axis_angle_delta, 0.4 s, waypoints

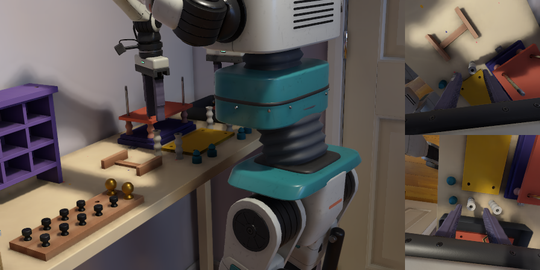R 399 -272 111, 0 1 -100, 99 17 1, 52. L 417 31 121, -1 -2 -100, 95 -32 0, 51. Base. Camera -673 1049 510, 64 -71 -29, -75 -66 -4

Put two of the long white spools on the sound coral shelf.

right position: -0.4 0.0 -5.6; rotation: -0.66 0.76 0.01 0.6
left position: 0.0 0.0 -6.7; rotation: 0.25 -0.04 -0.97 4.6
